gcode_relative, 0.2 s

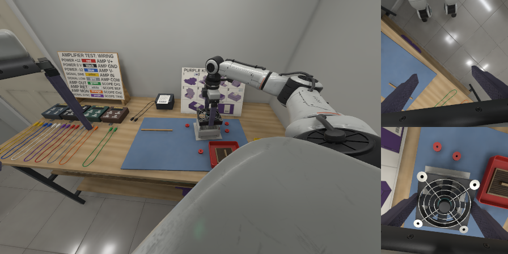R 433 -528 122, 0 0 -100, -75 66 0, 119. L 441 15 363, 0 0 -100, 0 100 0, 128. Base. Head -47 43. Camera 127 -60 549, 50 -53 -68, -73 -69 0

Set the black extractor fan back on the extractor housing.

T1 G91 G1 X0.1 Y0.0 Z-7.1 A0.0 B0.0 C0.0 S110.8
